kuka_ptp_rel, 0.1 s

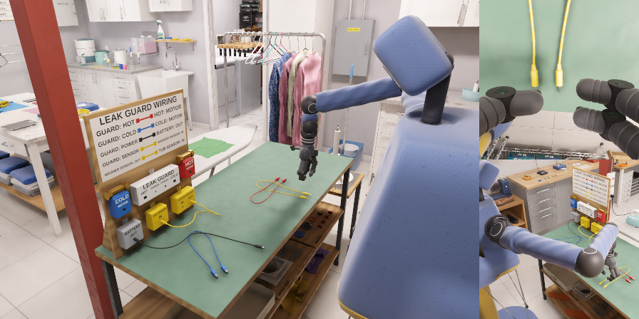R joints 127 75 -136 116 -77 3 -146, 581 -561 97, 0 0 -100, 6 -100 0, 28, tips 0 -26 158, 15 25 160, -15 25 160. Torso joints 692. Base. Camera -22 801 843, 54 -74 -40, -81 -58 -2

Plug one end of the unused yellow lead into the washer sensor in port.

PTP_REL {A1 -0.56, A2 0.35, A3 0.01, A4 -0.36, A5 0.71, A6 0.15, A7 -1.18}
GRIP(27.3)
SET_thumb({thumb_x 0.0, thumb_y 0.9, thumb_z 0.0})
SET_index({index_x 0.0, index_y -1.7, index_z -0.2})
SET_middle({middle_x 0.0, middle_y -1.4, middle_z -0.4})
